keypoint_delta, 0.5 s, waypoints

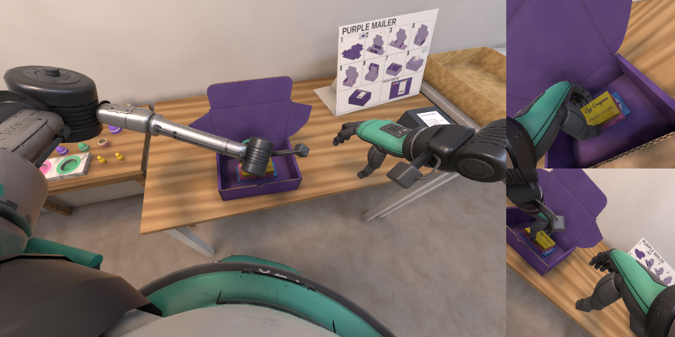R 223 358 258, -6 99 16, -40 -17 90, 80, tips 15 -1 124, 21 94 126, 4 94 125, -12 95 122, -28 96 107. L 0 486 322, -1 100 2, 15 2 -99, 49, tips 14 -13 124, 21 -77 125, 4 -77 125, -12 -77 122, -27 -74 109. Base. Head 13 52. Camera 536, -2 84 54, 100 2 0

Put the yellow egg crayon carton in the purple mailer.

R500500500501500497498499505t500500500i500500500m500500500r500500500l500500501 L500501500502501491499500509t500506500i500494500m500494500r500494500l500494500 B500500500
